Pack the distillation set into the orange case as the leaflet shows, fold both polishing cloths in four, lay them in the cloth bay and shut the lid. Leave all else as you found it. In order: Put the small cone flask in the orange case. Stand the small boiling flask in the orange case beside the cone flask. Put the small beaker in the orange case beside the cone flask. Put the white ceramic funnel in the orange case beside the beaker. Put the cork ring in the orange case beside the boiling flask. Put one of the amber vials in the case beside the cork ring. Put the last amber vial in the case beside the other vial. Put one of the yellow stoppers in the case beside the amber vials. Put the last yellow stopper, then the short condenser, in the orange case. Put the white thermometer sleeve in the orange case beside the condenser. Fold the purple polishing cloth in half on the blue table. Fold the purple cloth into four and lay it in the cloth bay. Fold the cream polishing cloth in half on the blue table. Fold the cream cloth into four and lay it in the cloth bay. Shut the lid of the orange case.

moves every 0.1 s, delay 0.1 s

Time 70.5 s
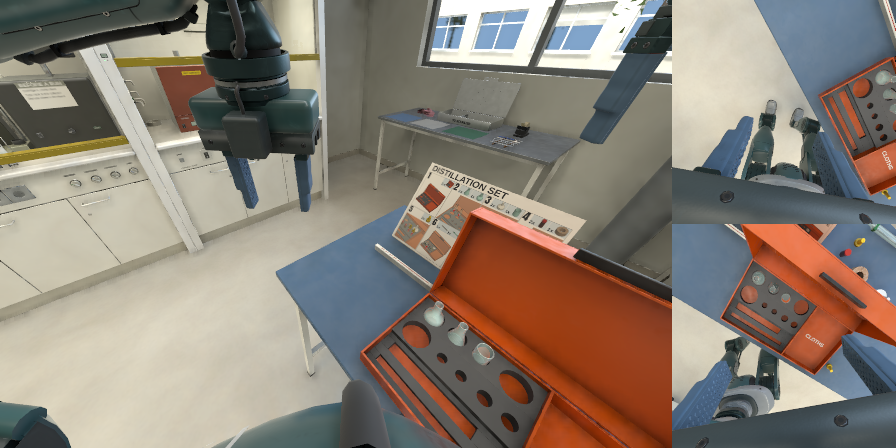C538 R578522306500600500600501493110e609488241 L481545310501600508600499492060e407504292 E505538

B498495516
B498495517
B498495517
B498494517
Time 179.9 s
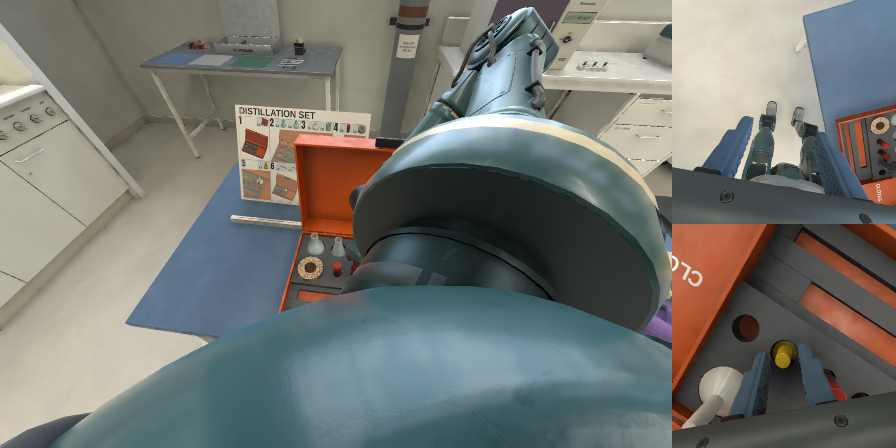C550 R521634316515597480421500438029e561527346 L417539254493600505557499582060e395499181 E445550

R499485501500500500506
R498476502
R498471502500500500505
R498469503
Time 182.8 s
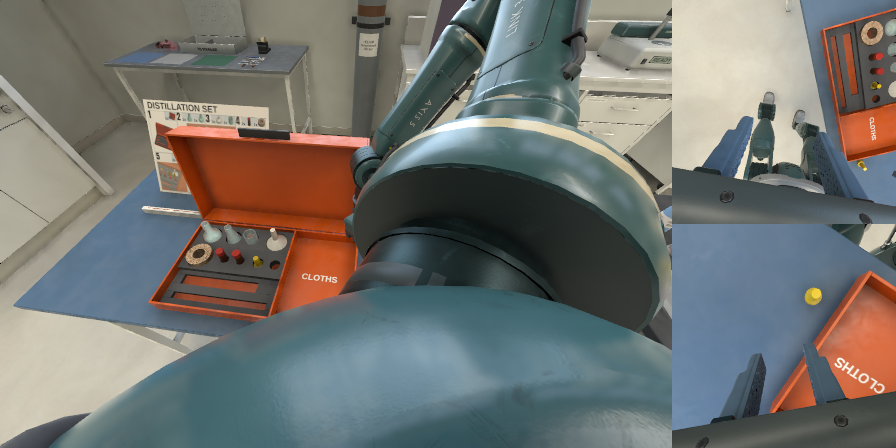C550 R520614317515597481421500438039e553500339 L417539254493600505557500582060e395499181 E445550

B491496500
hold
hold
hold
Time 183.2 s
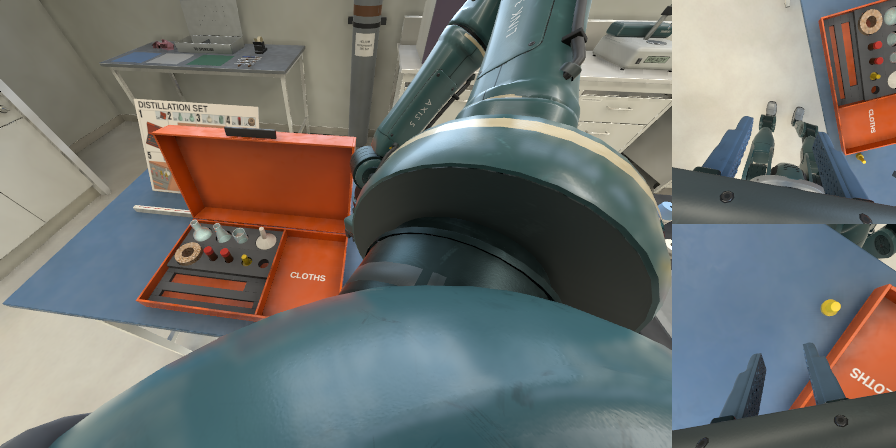C550 R520614317515597481421500438039e554500339 L417539254493600505557500582060e395499181 E445550

hold
hold
hold
hold
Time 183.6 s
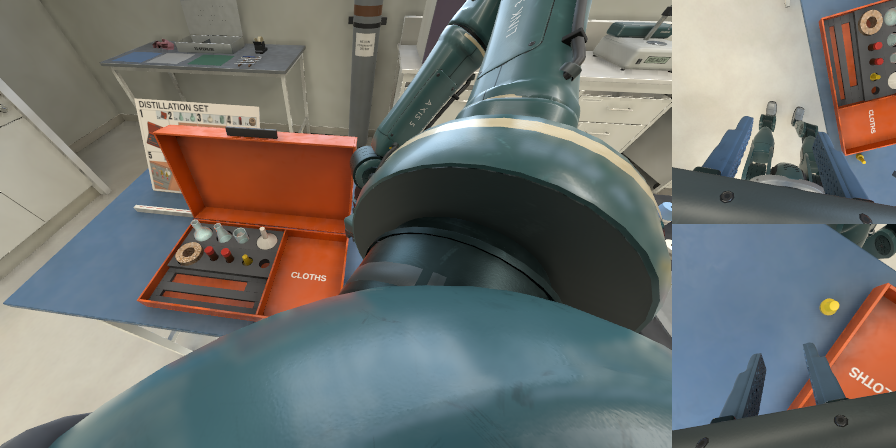C550 R520614317515597481421500438039e554500339 L417539254493600505557499582060e395499181 E445550

R505498503500504500500
R511495506500508500500
R517492510500513500500
R521491512500516500500
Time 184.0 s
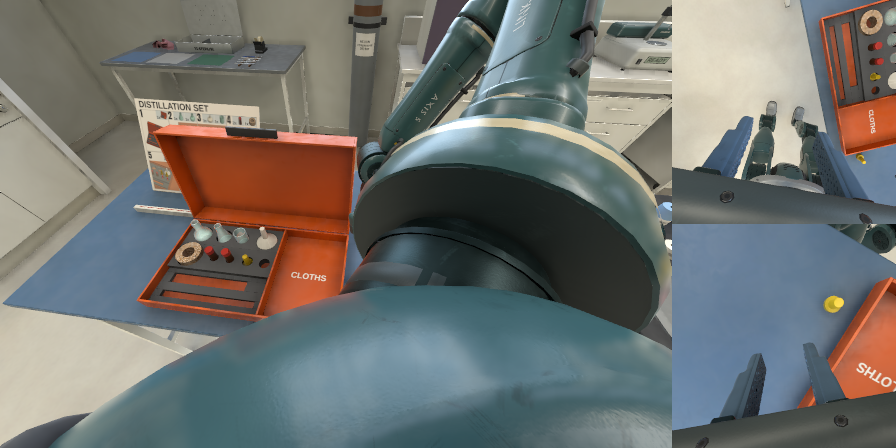C550 R523613319514597479417500445039e555497337 L417540254493600505557499582060e395499181 E445550

R522491513500517500500
R522490513500518500500
R522490513500518500500
R523490513499517499500
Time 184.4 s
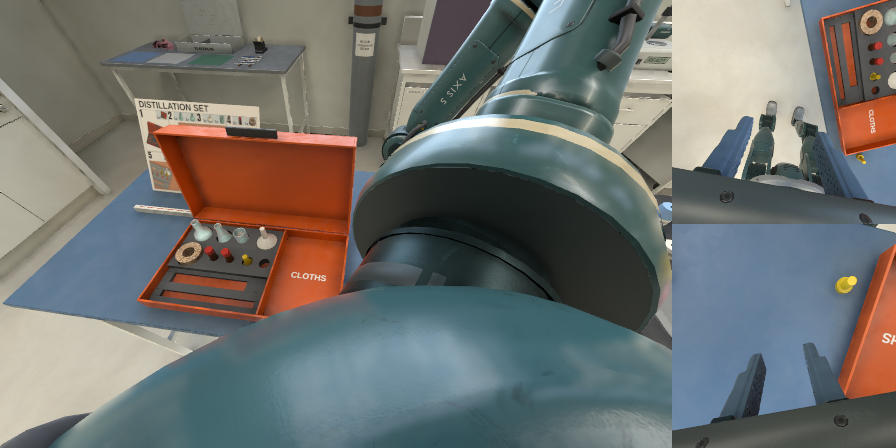C550 R532609324507597476405499468039e561490328 L417540254493600505557499582060e395499181 E445550

R523490513499517499500
R522491513500517499500
R522491513500517499500
R522490514500517500500
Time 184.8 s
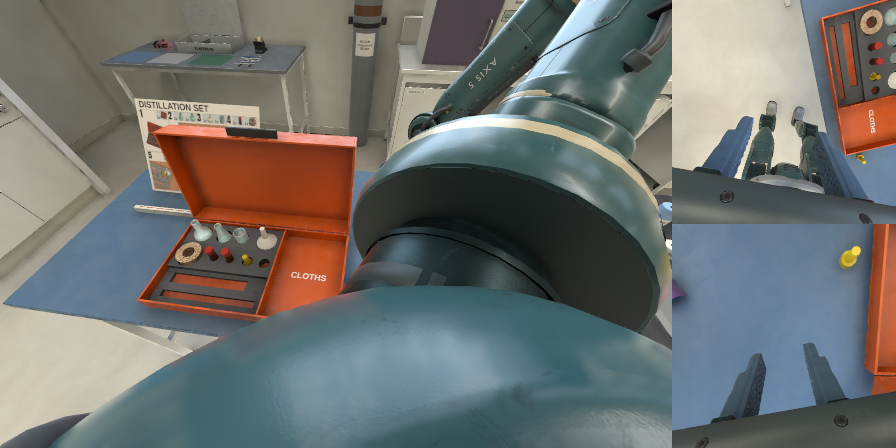C550 R542605330501597475400500493039e567487319 L417540254493600505557499582060e395499181 E445550

R522490514500518500500
R520490515500518499500
R516491517499517499500
R513490519499517500504
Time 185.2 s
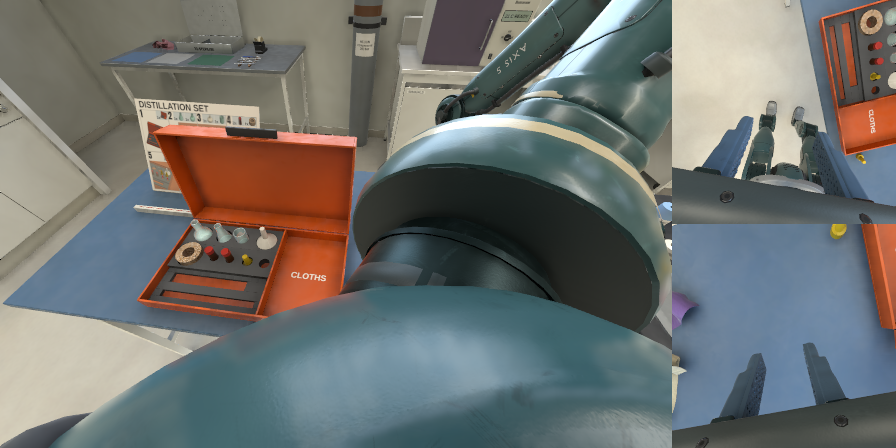C550 R550601337495597475402500519039e571486313 L417540254493600505557499582060e395499181 E445550

R508489523499517501500
R504489526498517501505
R499489529497517502500
R496489531497517502500
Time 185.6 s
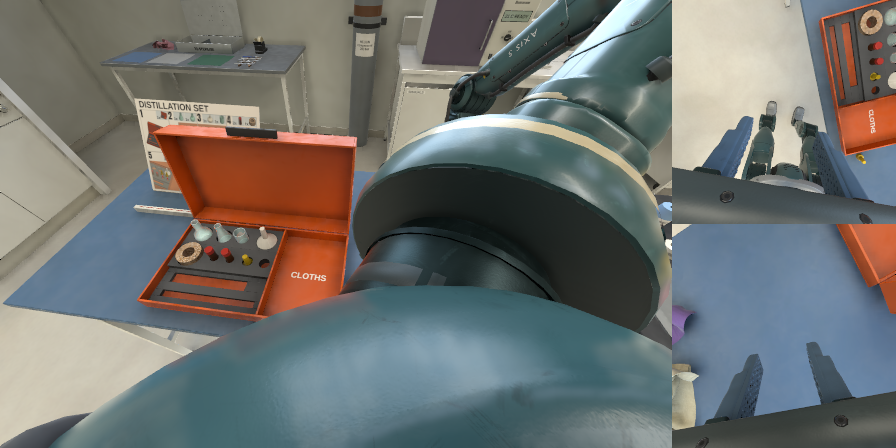C550 R553596347487596474410499543045e573487312 L417540254493600505557499582060e395499181 E445550

R494488532498517502500
R494488532498518502504
R494488532498518502500
R494489532498517503500
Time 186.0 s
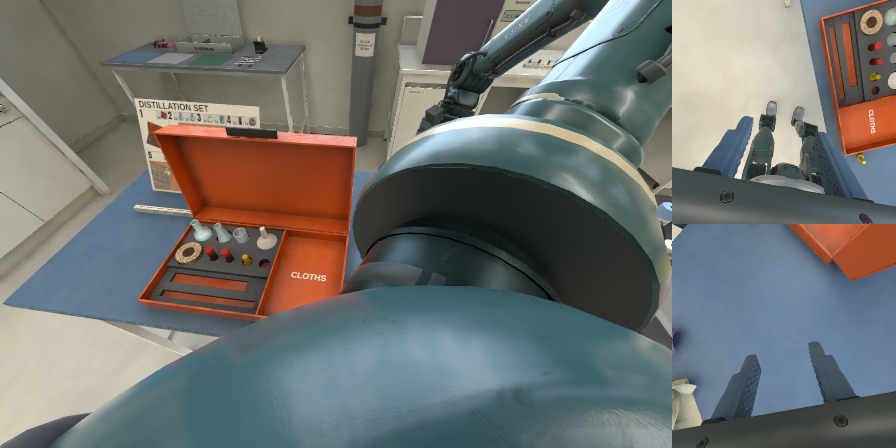C550 R551591360477594475424498565049e573490317 L417540254493600505557499582060e395499181 E445550

R494488532498517503500
R493488532498517502505
R493488532498517502500
R492489532498517502500
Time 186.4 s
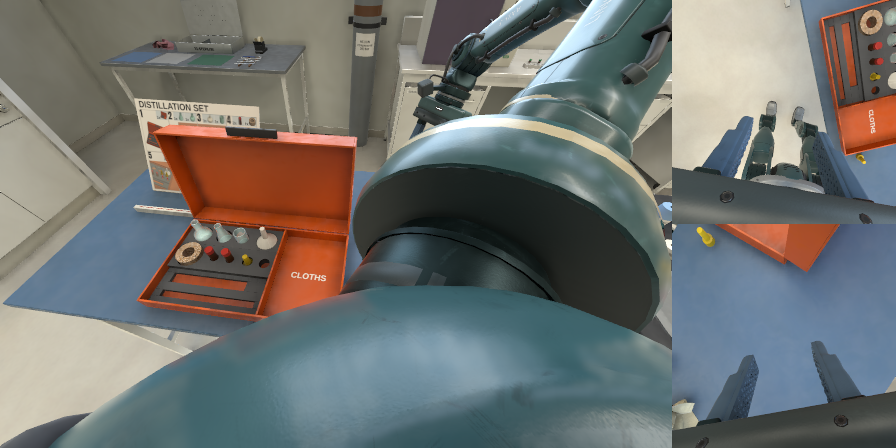C550 R548585374468592479443499582054e572494322 L417539254493600505557499582060e395499181 E445550

R489491532498516503500
R485492532499515503500
R478494533501513504500
R472496532503511504500
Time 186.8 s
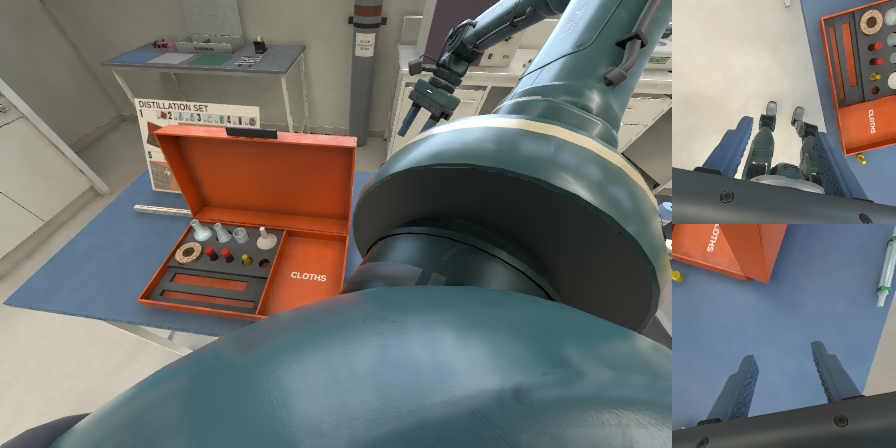C550 R542581388460590485463499593054e570498328 L417539254493600505557499582060e395499181 E445550

R469497532504511505500
R469498531504510505500
R468498531504510505500
R468498530503510504500
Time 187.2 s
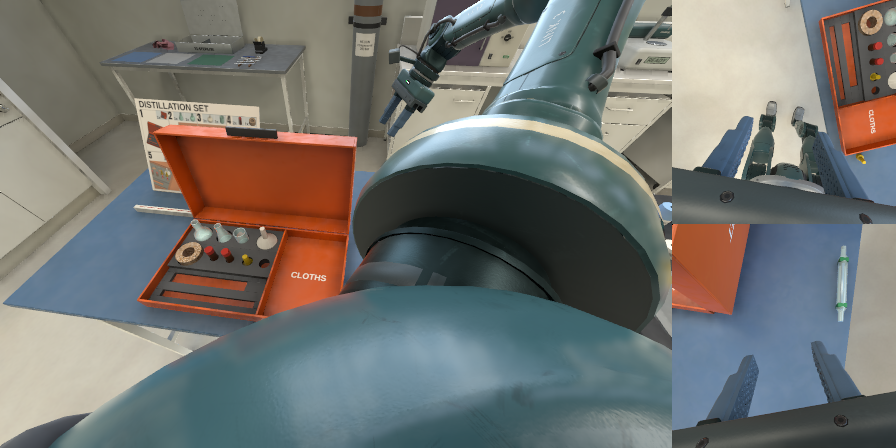C550 R529580401452587495477493597054e567503334 L417540254493600505557499582060e395499181 E445550

R468497531503510505500
R469498531504510505500
R469498531504510505500
R470497530504510504500
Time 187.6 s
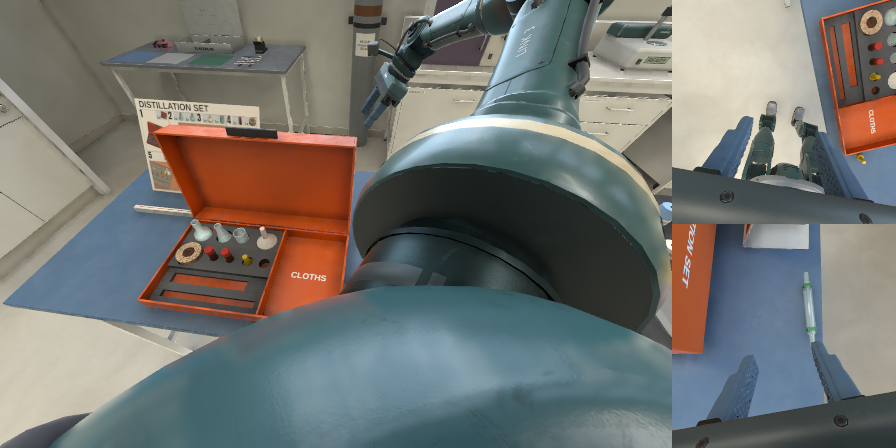C550 R515579414446584506493488599054e562509340 L417540254493600505557499582060e395499181 E445550

R476498524503508504500
R483498517502505503500
R491499509
hold
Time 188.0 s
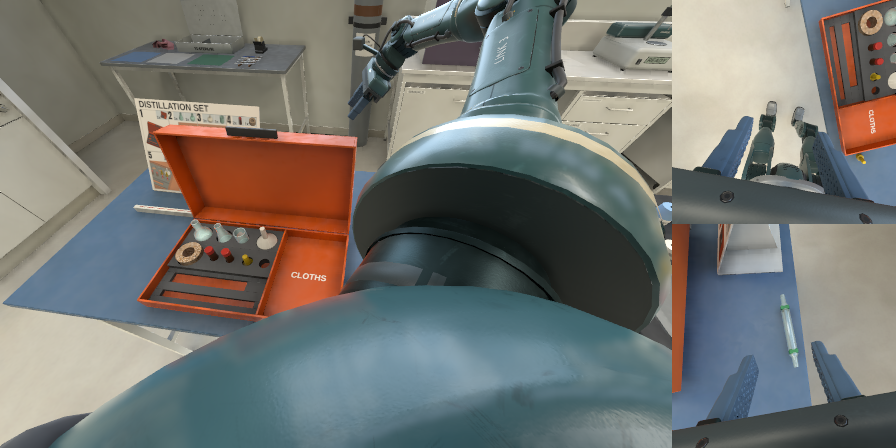C550 R506578423443581514503485599054e556513345 L417540254493600505557499582060e396499181 E445550

hold
hold
R500502500 L500502500
R500507500e502507499 L500507500e500507500
R500514500e502515499 L500514500e500515500
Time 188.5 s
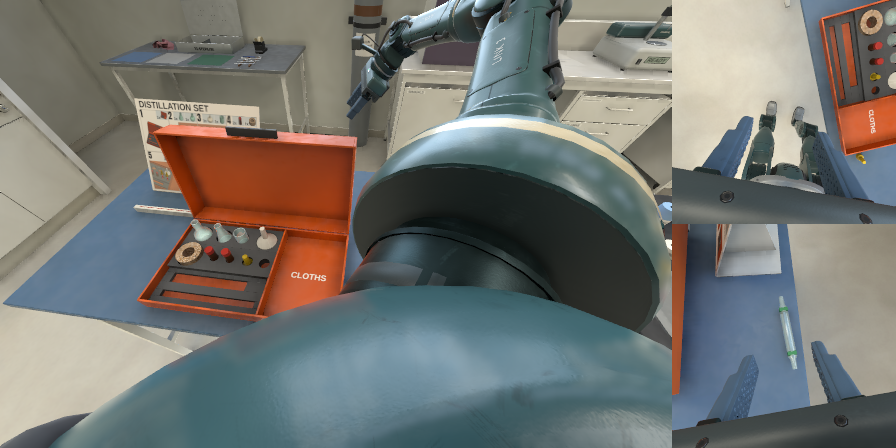C550 R506578423443581514503485599054e555513345 L417540254493600505557499582060e395500181 E445550

R500521500e502521499 L500521500e500521500
R500526500e501523500 L500526500e499523500
R500525500e501521500 L500524500e499522500
R500522500e500519500 L500521500e500520500
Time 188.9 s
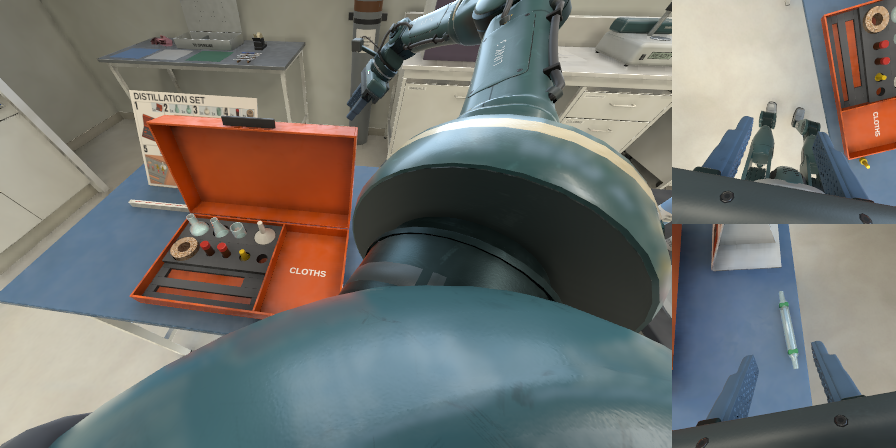C550 R506579423443581514503485599054e556514345 L417541254493600505557499582060e395500181 E445550

R500518500e500518499 L500518500e501518500
R500518500e500518499 L500518500e501519500
R500519500e501520499 L500520500e500520500
R500520500e501519499 L500520500e500520500
